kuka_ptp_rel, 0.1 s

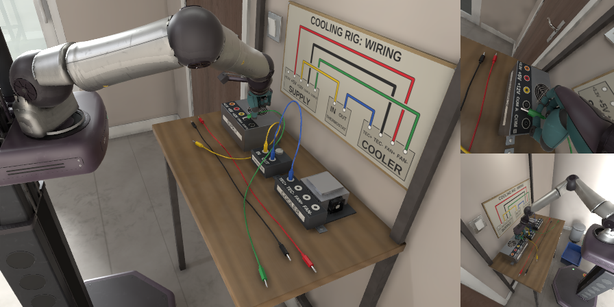R joints 27 72 60 86 -46 31 -39, 591 189 105, 3 -5 -100, 31 95 -3, 1, tips 18 35 106, 18 57 108, 6 45 62, -10 42 56, -22 41 51. Torso joints 816. Base. Camera 269 -743 660, 20 79 -58, 97 -25 0

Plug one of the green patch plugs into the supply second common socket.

PTP_REL {A1 -3.06, A2 -4.90, A3 -5.61, A4 3.06, A5 -2.49, A6 -6.45, A7 5.14}
GRIP(0.1)
